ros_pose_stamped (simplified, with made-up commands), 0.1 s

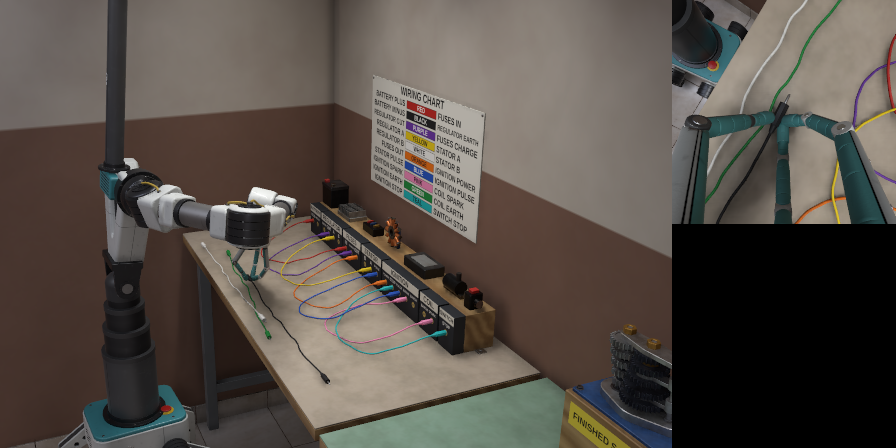R 367 -148 31, 2 36 -93, 100 -7 0, 5, tips 0 -20 197, 4 0 200, -3 0 199. Base. Camera -430 -2183 997, 44 83 -34, 88 -47 0
pose: {position: {x: 0.3674, y: -0.1484, z: 0.0307}, orientation: {x: -0.719, y: -0.671, z: -0.133, w: 0.124}}
gripper: {position: 0.0051}
thumb: {thumb_x: 0.0000, thumb_y: -0.0197, thumb_z: 0.1974}
index: {index_x: 0.0044, index_y: -0.0001, index_z: 0.2001}
middle: {middle_x: -0.0027, middle_y: 0.0001, middle_z: 0.1991}
base: {forward: 0.0000, left: 0.0000, turn_left: 0.000}

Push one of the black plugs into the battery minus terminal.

pose: {position: {x: 0.3673, y: -0.1484, z: 0.0307}, orientation: {x: -0.719, y: -0.671, z: -0.133, w: 0.125}}
gripper: {position: 0.0234}
thumb: {thumb_x: 0.0000, thumb_y: -0.0051, thumb_z: 0.1929}
index: {index_x: -0.0217, index_y: -0.0123, index_z: 0.1865}
middle: {middle_x: 0.0210, middle_y: -0.0122, middle_z: 0.1865}
base: {forward: 0.0001, left: -0.0001, turn_left: 0.000}
